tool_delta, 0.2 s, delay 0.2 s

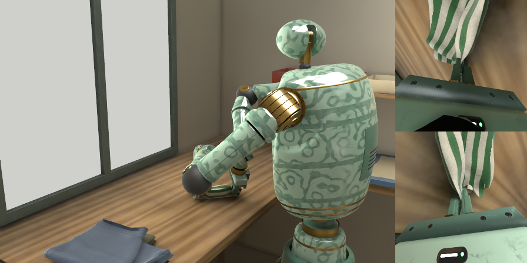R 144 656 1585, -9 90 42, -18 -43 88, 6. L 10 654 1558, -8 90 43, 18 43 -88, 4. Base. Camera 685, 0 25 97, 100 1 0

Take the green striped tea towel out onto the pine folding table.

R500502498504500500532 L500500500500500500496 B500500500
